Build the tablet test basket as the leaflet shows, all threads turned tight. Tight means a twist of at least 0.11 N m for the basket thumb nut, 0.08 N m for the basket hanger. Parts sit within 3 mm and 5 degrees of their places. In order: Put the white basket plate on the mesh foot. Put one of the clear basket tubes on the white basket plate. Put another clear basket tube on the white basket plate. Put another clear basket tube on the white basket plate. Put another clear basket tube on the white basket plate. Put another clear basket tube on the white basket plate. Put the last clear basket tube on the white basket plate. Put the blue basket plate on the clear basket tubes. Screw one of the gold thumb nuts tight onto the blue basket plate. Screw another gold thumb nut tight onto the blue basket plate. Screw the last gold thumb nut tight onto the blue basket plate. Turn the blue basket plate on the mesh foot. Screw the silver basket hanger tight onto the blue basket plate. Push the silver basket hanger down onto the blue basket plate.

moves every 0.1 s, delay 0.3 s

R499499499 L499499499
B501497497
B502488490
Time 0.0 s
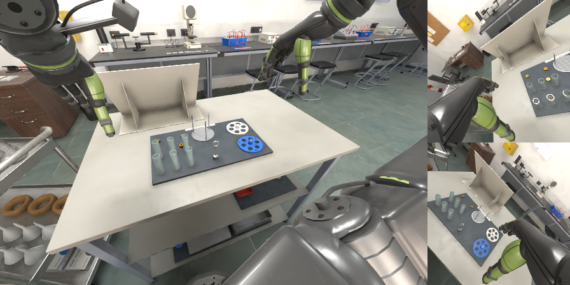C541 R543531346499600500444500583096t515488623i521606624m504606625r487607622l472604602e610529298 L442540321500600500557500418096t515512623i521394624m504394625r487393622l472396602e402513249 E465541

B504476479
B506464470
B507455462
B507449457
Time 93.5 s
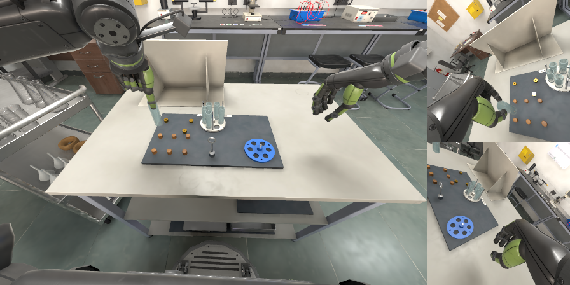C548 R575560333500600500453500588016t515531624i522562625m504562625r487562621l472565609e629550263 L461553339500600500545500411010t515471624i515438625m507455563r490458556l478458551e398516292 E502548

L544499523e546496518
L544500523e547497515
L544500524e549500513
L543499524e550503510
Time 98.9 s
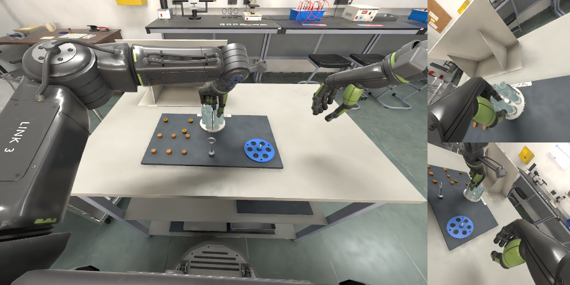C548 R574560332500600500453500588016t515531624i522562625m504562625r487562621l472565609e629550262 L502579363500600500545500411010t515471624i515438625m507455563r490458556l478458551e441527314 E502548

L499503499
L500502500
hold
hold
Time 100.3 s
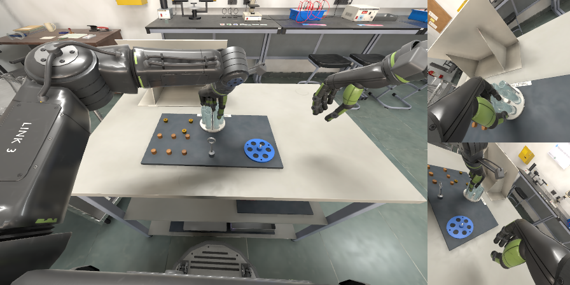C548 R574560332500600500453500588016t515531624i522562625m504562625r487562621l472565609e629550262 L502581363500600500545500411017t515476625i515433625m507455564r490459557l478459552e441528314 E502548

Lm500500505r500500502l501501504
Lm500500502r500500502
Lm500500502r500500502
Lr500500502
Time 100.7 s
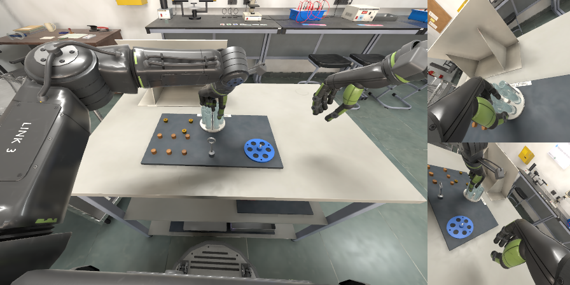C548 R574560332500600500453500588016t515531624i522562625m504562625r487562621l472565609e629550262 L502581363500600500545500411018t515477625i515430625m507457571r490460562l478461557e441528314 E502548

Lr500500502
hold
R488502500499504500500t500494500i499506500m500506500r500506501l501506500 L499495499
R468508501499511500500 L499487499
R452512502498516499500r500505500 L499477499
R448513503498518499500i500502500 L498468499
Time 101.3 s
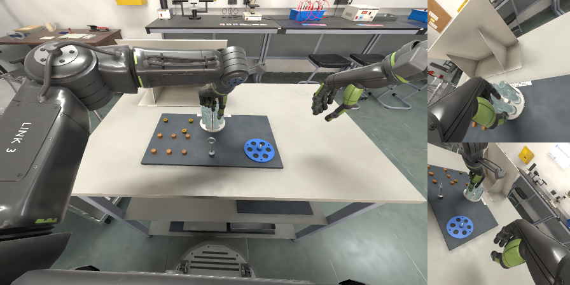C548 R574560333500600500454500589016t515531624i522562625m504562625r487563621l472565609e629550262 L502581363500600500545500411018t515477625i516430625m507457574r490460566l479461559e441528314 E502548

R449514503498518500500e474495541 L487469496500505500500e486483493
R451515502498518500500 L466479489500512500500e457488490
R461519500499515500500 L450489484500517500500e436497486
R474528500499508500500 L444492483500520499500e431503480
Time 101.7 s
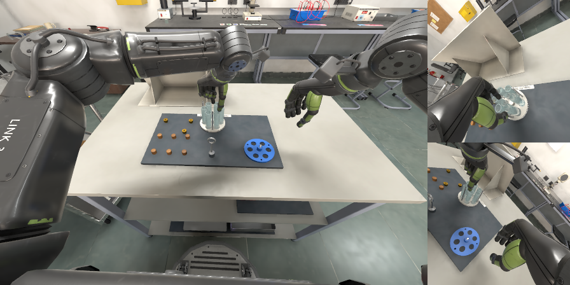C548 R555566334501600497476503597028t515525624i521568625m504568625r487568621l473571609e622550275 L502570363500600500544500410018t515477625i516430625m507457574r490460566l479461559e441524313 E502548

R488535499499503500500 L446491483500520500500
R497539499 L448492483500520500500
R500531499 L460494487500515500500
R500516499 L480497493499507500500
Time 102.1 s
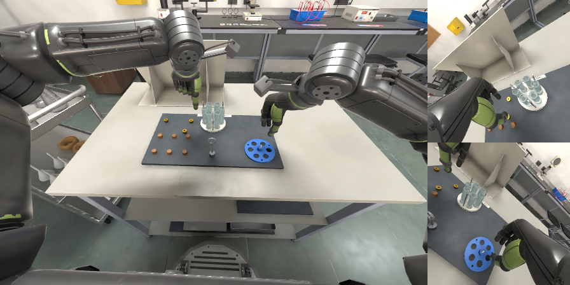C548 R542576335501600495493505600028t515525624i521568625m504568625r487569621l473571609e613550288 L482566357500600501520501402018t515477625i516430625m507457574r490460566l479461559e418522307 E502548

R501503499
hold
hold
hold
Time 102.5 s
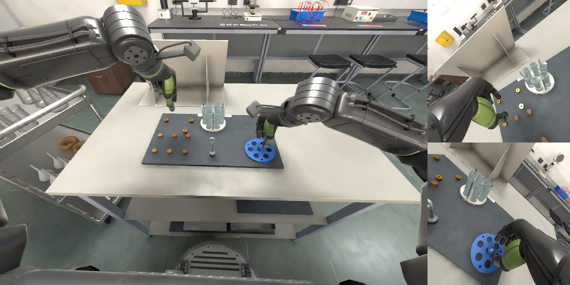C548 R541587335501600494493506600028t515525624i521568625m504568625r487569621l473571609e613557288 L468564353500600500502500400018t515477625i516430625m507457574r490460566l479461559e399526297 E502548

hold
R499499499
hold
hold
hold
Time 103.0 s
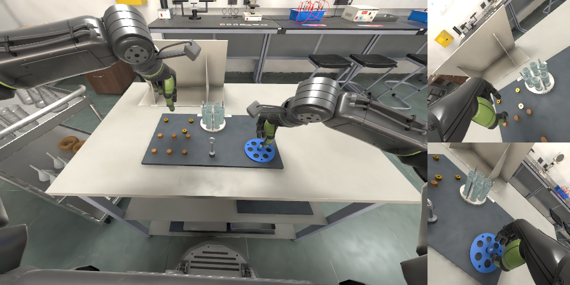C548 R541587335501600494493506600028t515525624i521568625m504568625r487569621l473571609e613557288 L468564353500600500502500400018t515477625i516430625m507457574r490460566l479461559e399526297 E502548

R500507499 L477496492500508500500
R500516500 L455493486500517500500
R498520499 L444492483500520500500e452518455
R498518499t500506500i500495500m500495500r500496500l500495500 L444492482500520500500e460519455
R500511499 L446492483500520500500e466519455
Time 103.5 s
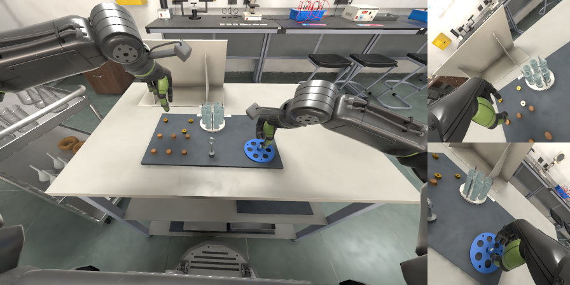C548 R541590335500600494493506600028t515525624i521568625m504568625r487569621l473571609e612558287 L462563351500600500495500400018t515477625i516430625m507457574r490460566l479461559e395527295 E502548

Rt500506500i500495500m500495500r500496500l500495500 L451493485500518500500
R501500499t500505500i500495500m500495500r500496500l500495500 L470495490500511500500
Rt500505500i500495500m500495500r500496500l500495500 L490497496500505500500
Rt500505500i500495500m500495500r500496500l500495500
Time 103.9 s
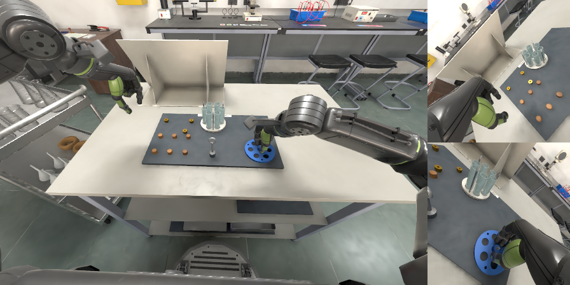C548 R541596335501600494493506600019t515530625i521564625m504564625r487565621l473567609e614561287 L439561344500600500466500406018t515477625i516430625m507457574r490460566l479461559e378535276 E502548

Rt500501500i500499500m500499500r500493500l500494500
Rt501507498i500497499m500499499
Rt501513495i500495497m501498498
Rt501516494i500493497m501496498r500498500 L501499498
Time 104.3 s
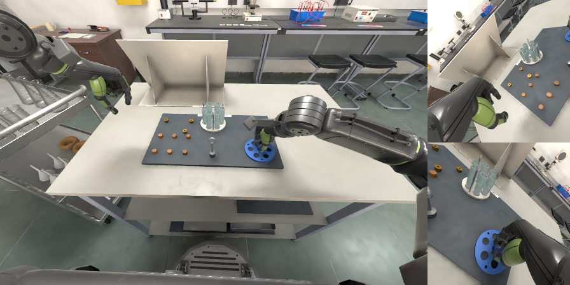C548 R541596335501600494493506600012t515533625i521560626m504560626r487560621l473561609e614561287 L434560343501600500459500409018t515477625i516430625m507457574r490460566l479461559e374538270 E502548

Rt501514495
Ri499492498m500494498r500499500l500499500 L501499499
hold
hold
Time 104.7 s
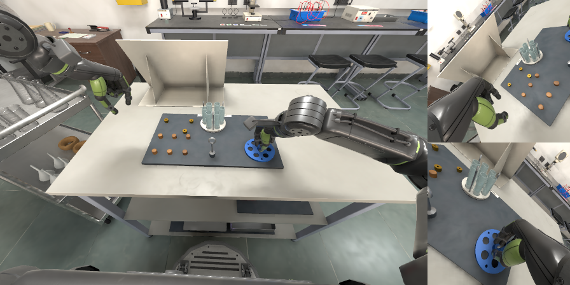C548 R541596335501600494493506600010t515535624i521560625m504561625r487555621l473557609e614561287 L434560342500600500459500409018t515477625i516430625m507457574r490460566l479461559e374538270 E502548

hold
R501477500 L479496492500508500500
R501456500 L460494486500515500500
R499446499501500500500 L467494488500511500500
R498448500e494473509 L488498495500504500500
R494457506e488475512
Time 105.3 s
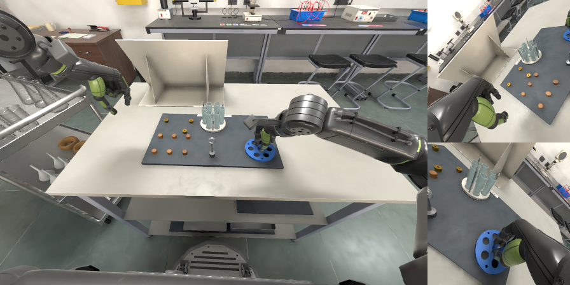C548 R541593335501600494493506600010t515535624i521560625m504561626r487554621l473556609e613560287 L431560341500600500455500411018t515477625i516430625m507457574r490460566l479461559e373539267 E502548

R486468513
R474483522
R465493529500499500500 L500498499
R460499532
